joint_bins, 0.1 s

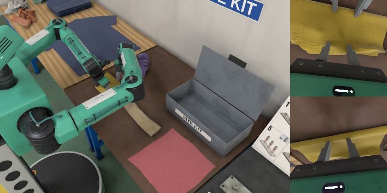R joints 91 4 -98 68 -70 92 -121, 596 54 34, -31 -1 -95, 5 -100 0, 42. L joints 92 27 -98 121 69 -85 99, 501 51 36, 31 1 -95, 5 -100 0, 43. Torso joints 513. Base. Camera 48 -903 1012, 42 56 -71, 78 -62 -2

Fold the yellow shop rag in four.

127 128 127 128 127 127 128 97 127 128 127 128 126 129 128 99 128 128 128 128
